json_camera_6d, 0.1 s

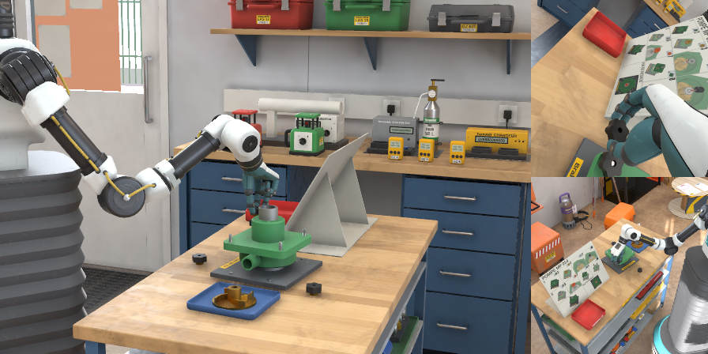R -25 78 2008, -1 98 20, 45 -18 87, 28, tips 13 26 124, 24 67 125, 6 70 125, -10 43 56, -22 42 51. Base. Camera 615, 1 -98 -20
{"arm": {"position": [-0.025, 0.078, 2.008], "rotation": [-0.892, -0.099, 0.441, 0.452, -0.178, 0.874], "gripper": 0.028, "thumb": [0.013, 0.026, 0.124], "index": [0.024, 0.067, 0.125], "middle": [0.006, 0.070, 0.125], "ring": [-0.010, 0.043, 0.056], "little": [-0.022, 0.042, 0.051]}, "base": [0.000, 0.000, 0.000]}

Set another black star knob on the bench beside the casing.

{"arm": {"position": [-0.052, 0.112, 2.039], "rotation": [-0.876, -0.105, 0.471, 0.482, -0.176, 0.858], "gripper": 0.013, "thumb": [0.017, 0.049, 0.117], "index": [0.022, 0.056, 0.122], "middle": [0.006, 0.059, 0.121], "ring": [-0.010, 0.043, 0.056], "little": [-0.021, 0.042, 0.051]}, "base": [0.000, 0.000, 0.000]}
